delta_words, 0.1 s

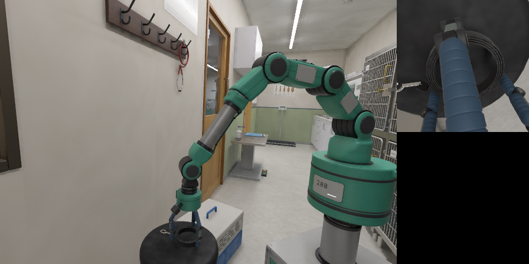R -27 552 754, -1 100 0, 98 1 19, 110. Camera 1148, 0 15 99, 100 -3 0

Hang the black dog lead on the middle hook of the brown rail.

R up 40 tipaway 0 close 15
